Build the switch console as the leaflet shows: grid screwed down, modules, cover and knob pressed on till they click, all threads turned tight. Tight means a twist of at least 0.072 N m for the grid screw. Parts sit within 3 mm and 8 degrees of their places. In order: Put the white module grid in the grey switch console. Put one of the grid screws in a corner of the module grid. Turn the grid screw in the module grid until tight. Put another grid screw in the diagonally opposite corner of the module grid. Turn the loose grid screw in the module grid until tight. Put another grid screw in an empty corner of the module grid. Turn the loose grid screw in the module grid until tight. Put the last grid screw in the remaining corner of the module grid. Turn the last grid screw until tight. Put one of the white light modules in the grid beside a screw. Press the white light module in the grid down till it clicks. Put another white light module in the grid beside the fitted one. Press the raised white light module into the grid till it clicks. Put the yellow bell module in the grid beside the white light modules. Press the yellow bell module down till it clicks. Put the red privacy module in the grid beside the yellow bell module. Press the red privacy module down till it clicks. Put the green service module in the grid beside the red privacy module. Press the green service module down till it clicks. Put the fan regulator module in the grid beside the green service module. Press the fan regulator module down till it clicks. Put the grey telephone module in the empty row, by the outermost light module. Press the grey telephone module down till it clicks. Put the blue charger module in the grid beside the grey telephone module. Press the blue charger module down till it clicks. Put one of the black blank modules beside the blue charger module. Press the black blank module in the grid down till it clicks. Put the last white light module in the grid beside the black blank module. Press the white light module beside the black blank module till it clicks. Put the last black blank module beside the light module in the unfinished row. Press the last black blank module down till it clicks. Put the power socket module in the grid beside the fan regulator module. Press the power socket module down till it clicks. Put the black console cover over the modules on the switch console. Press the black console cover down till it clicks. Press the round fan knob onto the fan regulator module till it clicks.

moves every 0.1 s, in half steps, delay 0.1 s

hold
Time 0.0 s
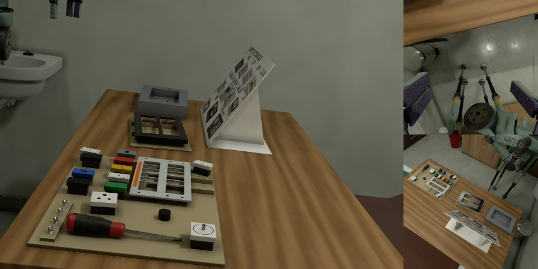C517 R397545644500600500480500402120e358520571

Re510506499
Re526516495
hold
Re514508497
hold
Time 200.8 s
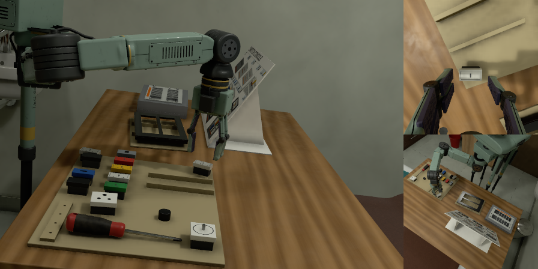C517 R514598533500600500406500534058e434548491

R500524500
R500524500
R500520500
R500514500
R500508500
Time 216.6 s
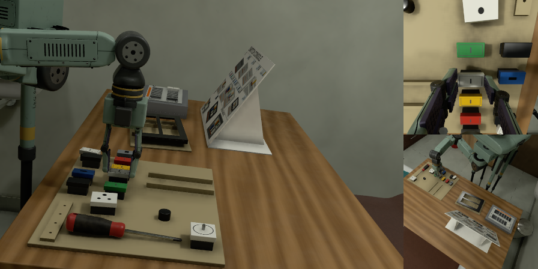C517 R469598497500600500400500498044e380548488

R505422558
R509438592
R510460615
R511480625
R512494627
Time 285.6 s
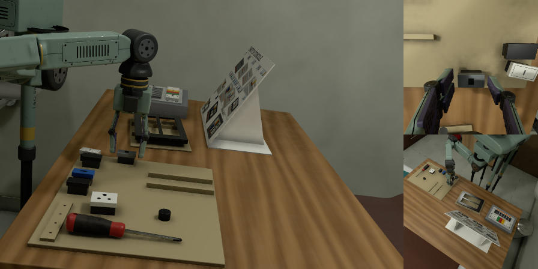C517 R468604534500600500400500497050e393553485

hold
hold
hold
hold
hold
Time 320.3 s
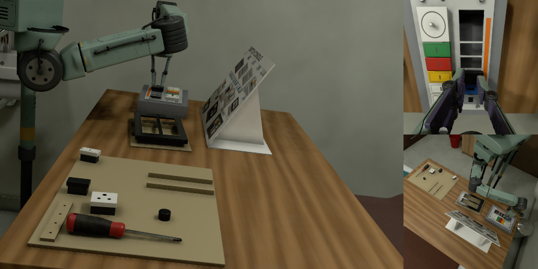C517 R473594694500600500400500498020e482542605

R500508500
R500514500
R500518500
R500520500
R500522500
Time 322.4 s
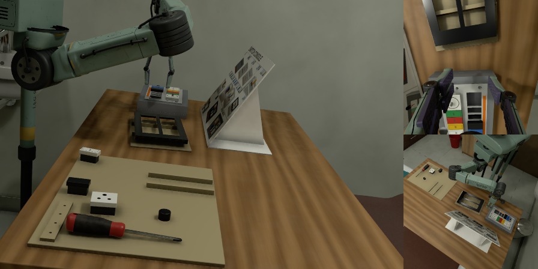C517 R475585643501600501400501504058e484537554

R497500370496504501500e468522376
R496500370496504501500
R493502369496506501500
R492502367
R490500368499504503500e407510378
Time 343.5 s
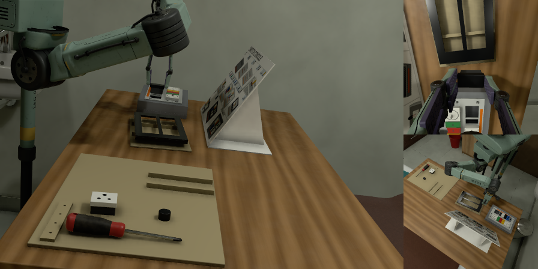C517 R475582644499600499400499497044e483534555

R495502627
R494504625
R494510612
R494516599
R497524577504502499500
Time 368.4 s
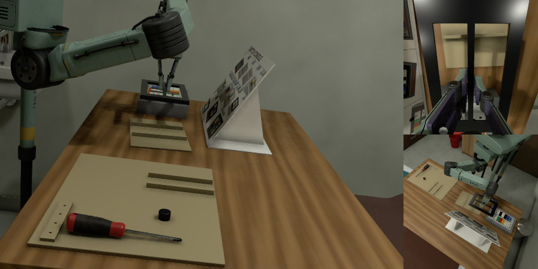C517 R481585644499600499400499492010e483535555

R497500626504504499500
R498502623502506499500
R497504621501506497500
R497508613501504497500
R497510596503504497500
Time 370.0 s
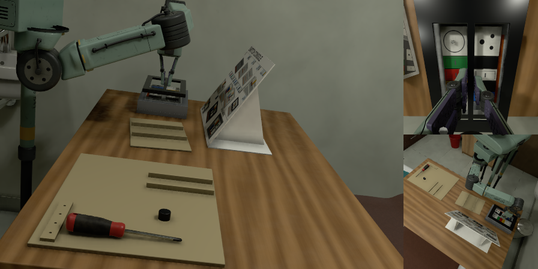C517 R480592689500600500400500498010e483539599

R500514500
R500512500
R500510500
R500508500
R500506500
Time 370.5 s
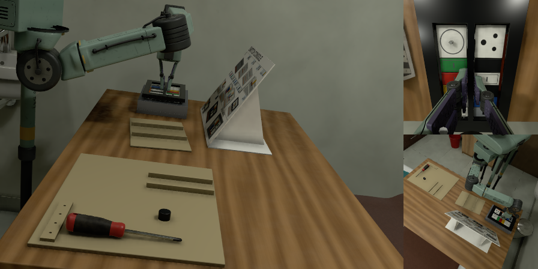C517 R480596689500600500400500498010e484540598

R500504500
hold
hold
hold
R500500500500500500510
R500500500500500500506
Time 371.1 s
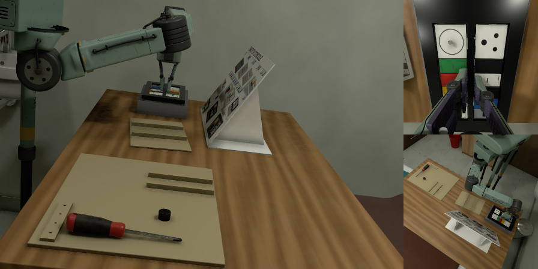C517 R480597689500600500400500498010e484540598

hold
hold
R500498500
R500494500
R500494500500500500540
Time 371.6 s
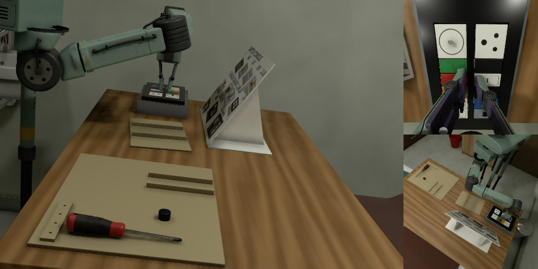C517 R480597689500600500400500498016e484540598

R500496500500500500540
R500498500500500500540
R500500500500500500540
R500500500500500500540
R500500500500500500540
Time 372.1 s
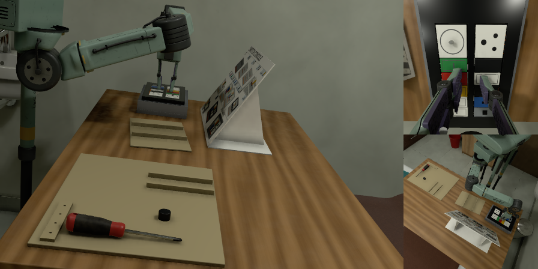C517 R480596689500600500400500498039e483540598

R500500500500500500540
R500500500500500500540
R500500500500500500540
R500500500500500500540
R500500500500500500540
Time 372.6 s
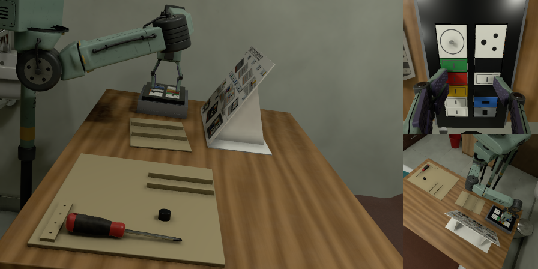C517 R480596689500600500400500498084e483540598

R500500500500500500532
hold
hold
hold
hold
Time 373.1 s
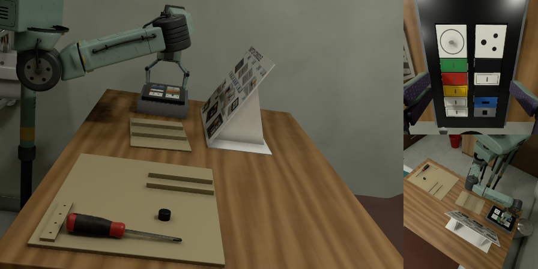C517 R480596689500600500400500498120e483540598

R500506500
R500516500
R500524500
R500524500
R500522500
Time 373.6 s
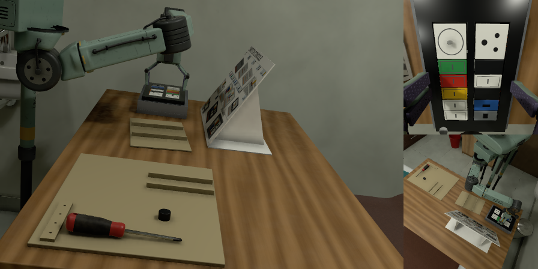C517 R480599689500600500400500498120e484542598

R500518500
R500518500
R500522500
R500528500
R500536500
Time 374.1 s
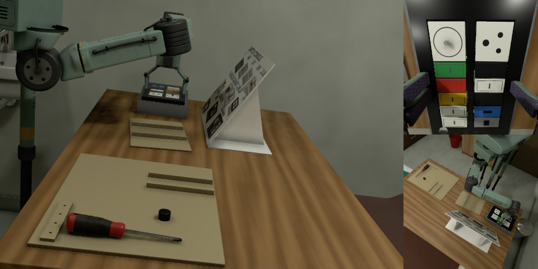C517 R480602689500600500400500498120e485543598

R502538499
hold
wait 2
R502518499
R501496497498500501490
R501460491500500500490
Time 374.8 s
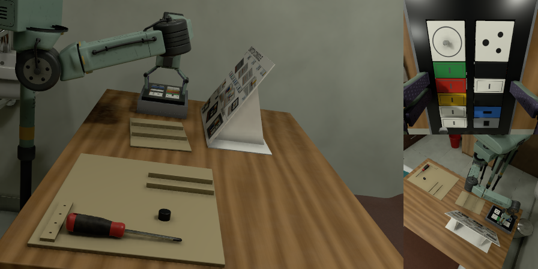C517 R480602689500600500400500498120e484543598

R503424478500498500490
R503416442500496500460
R507438403500492500460e509472410
R511466378500488500460
R511484371498486501460
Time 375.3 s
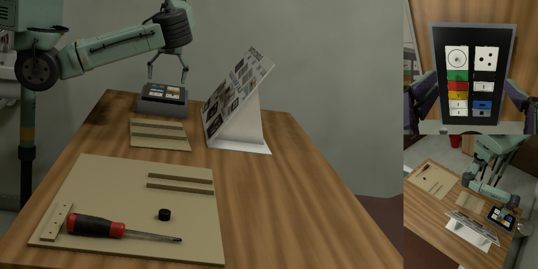C517 R481586674501600501400501494096e485535581

R509494368498486501460
R509500368499486503460
R511502365499484503463
R509502368496484501500
R509500366496486501500
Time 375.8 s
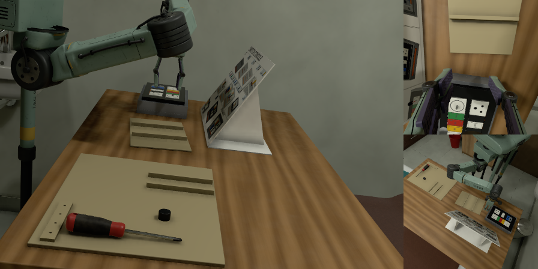C517 R484585640500600501402501480051e482538547

R509500366498486501500
R509502368498484501500
R509502368498484501500e436524387
R509500368499486503500e419508393
R511500365499486503500e401494397
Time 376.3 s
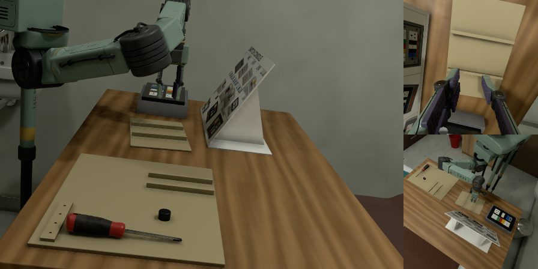C517 R486585605501600501405501468037e467544515

R511500365498484501500e398502406
R509502366498484501500e389496418
R508502370498486501500e396504432
R510500370498486501500e394496445
R510500370498486501500e396492457
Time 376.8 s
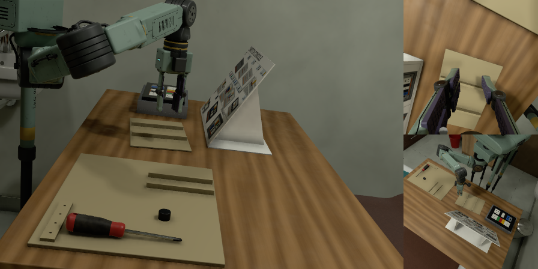C517 R488585570500600501411501455037e438544494

R509500368498486501500e400490467
R509500368498484501500e414506472
R510500370497486499500e420496483
R512500369497486499500e430500486
R510500370498486501500e440492493
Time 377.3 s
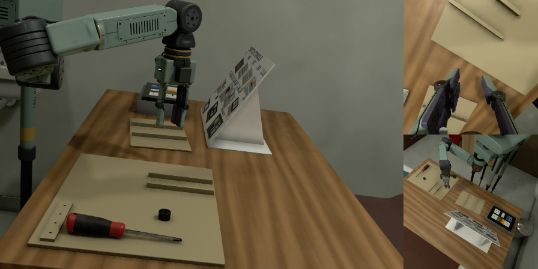C517 R491585536500600501417501444037e415544488

R510500370498486501500e451490498
R511500367497486499500e461500497
R510500370497484499500
R511502371498484501500e490512495
R511506371498486501500e492490503
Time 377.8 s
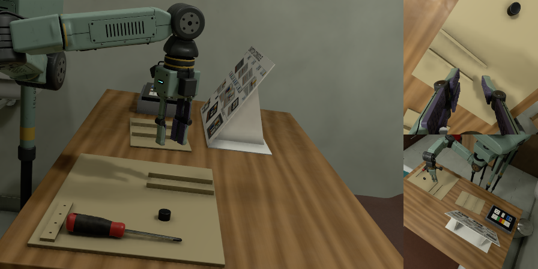C517 R493585501500600501426501433037e406545486

R511510373497486499500e499492503
R510520382497488499500
R510534401497490499500
R509544434
R505548458
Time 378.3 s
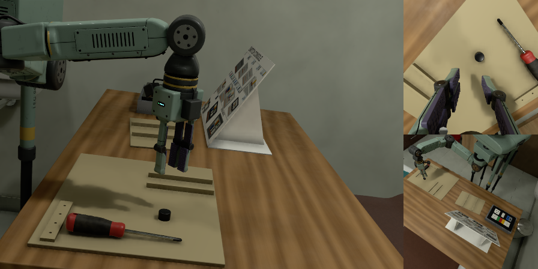C517 R495590471500600501433501425037e408548486

R504540482
R502530493
R502516499
hold
hold
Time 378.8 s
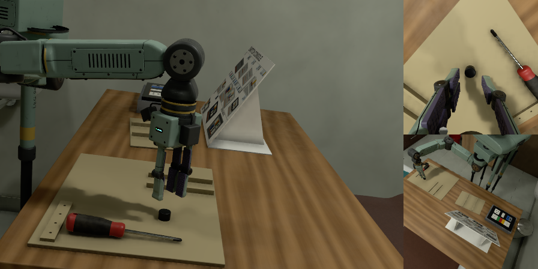C517 R496598468500600500433500425037e408551485

hold
R501512502
R501524502
R500528500
R500526500
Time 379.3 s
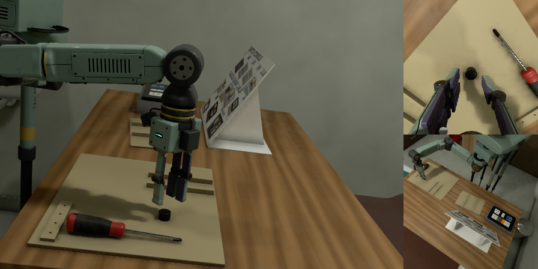C517 R496602468500600500434500425037e408553484

R500524500
R500524500
R500520500500498500500
R500516500
hold
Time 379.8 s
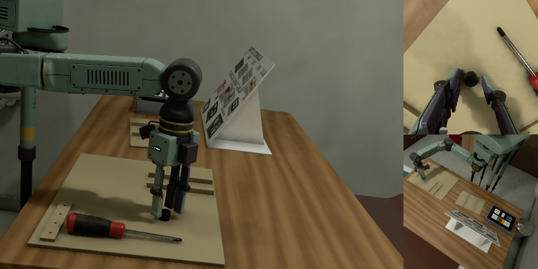C517 R496607468500600500434500425037e407556484

hold
R500500500500500500475
hold
hold
hold
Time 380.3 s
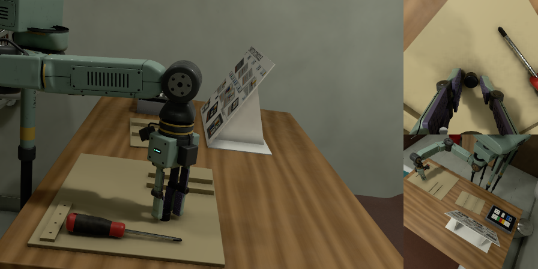C517 R496608468500600500434500425024e407556484

hold
hold
hold
hold
hold
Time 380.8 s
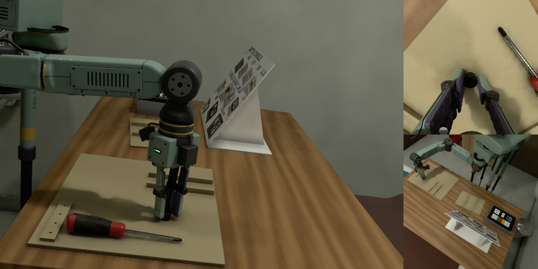C517 R496608468500600500434500425022e407556484

hold
R500482500
R501460502
R499430509
R498414520
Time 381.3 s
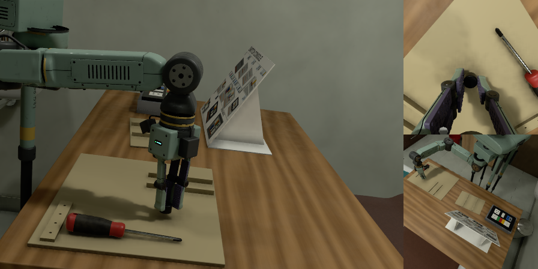C517 R496600469500600500434500425022e408552485

R498408549
R498416581
R497440607
R495464620
R493486627
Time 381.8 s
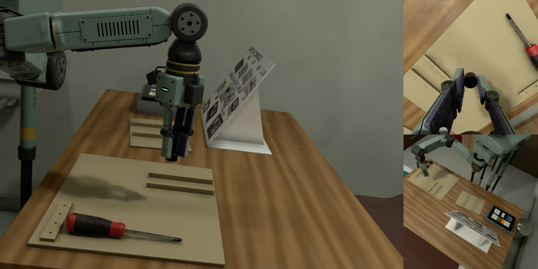C517 R495582490501600499434499425022e407542487

R494496631
R494502631e516478509
R494502631
R496500635
R496500630
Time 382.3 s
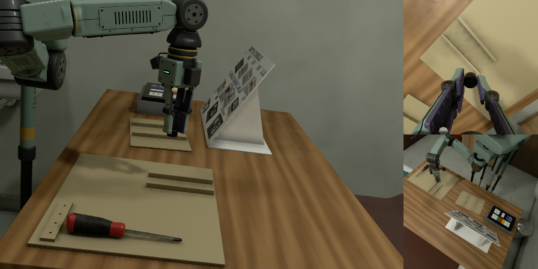C517 R493581524500600499434499425022e411536490

R494502631
R495502633e568502513
R495502633e578502518
R496502630e590510522
R495500633e592500534
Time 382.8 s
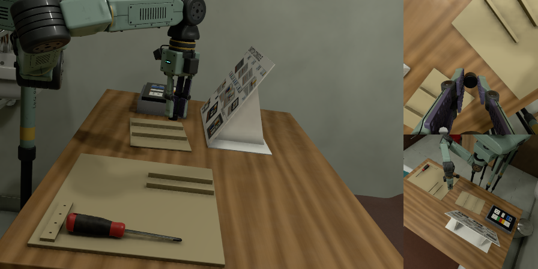C517 R492581558500600499434499425022e430533495

R495500633e600504544
R495500633e603502553
R494500631e606508561
R495502633e604506574
R496502628e593500584
